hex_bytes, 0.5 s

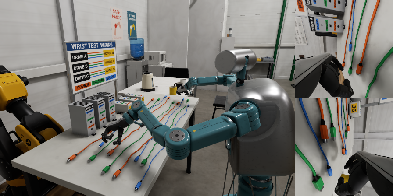R 312 480 1612, 28 71 65, -92 0 40, 17, tips 16 23 107, 17 68 108, 6 44 74. L -188 470 776, -28 71 -65, 92 0 -40, 19, tips 17 -23 107, 17 -70 108, 6 -44 74. Base. Camera 530, 0 30 95, 100 2 0

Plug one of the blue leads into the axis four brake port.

821800820800800800EA87FF82D7E98167927E08017FE8018647AC856800800800F4D7FF78D7C78178A37B88008027DF800800800
